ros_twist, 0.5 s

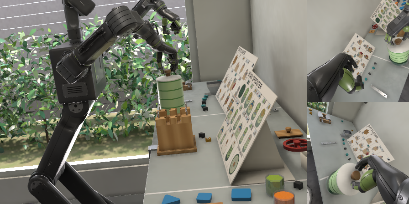R 410 15 250, 0 -1 -100, 78 63 -1, 41, tips 15 19 124, 24 75 125, 6 75 126, -10 41 66, -22 39 60. L 443 258 375, -1 0 -100, -87 50 1, 14, tips 17 -27 106, 17 -67 107, 7 -43 74, -10 -40 66, -21 -39 59. Base. Camera 488 -1761 583, -9 96 -26, 99 6 -13

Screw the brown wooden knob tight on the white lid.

right_twist: {linear: {x: -0.002, y: 0.000, z: 0.003}, angular: {x: 0.00, y: 0.01, z: 1.55}}
right_gripper: {position: 0.041}
right_thumb: {thumb_x: 0.000, thumb_y: 0.000, thumb_z: 0.000}
right_index: {index_x: 0.000, index_y: 0.000, index_z: 0.000}
right_middle: {middle_x: 0.000, middle_y: 0.000, middle_z: 0.000}
right_ring: {ring_x: 0.000, ring_y: 0.000, ring_z: 0.000}
right_little: {little_x: 0.000, little_y: 0.000, little_z: 0.000}
left_twist: {linear: {x: 0.001, y: 0.000, z: 0.000}, angular: {x: 0.00, y: 0.00, z: 0.00}}
left_gripper: {position: 0.014}
left_thumb: {thumb_x: 0.000, thumb_y: 0.000, thumb_z: 0.000}
left_index: {index_x: 0.000, index_y: 0.000, index_z: 0.000}
left_middle: {middle_x: 0.000, middle_y: 0.000, middle_z: 0.000}
left_ring: {ring_x: 0.000, ring_y: 0.000, ring_z: 0.000}
left_little: {little_x: 0.000, little_y: 0.000, little_z: 0.000}
cmd_vel: {linear: {x: 0.000, y: 0.000}, angular: {z: 0.000}}
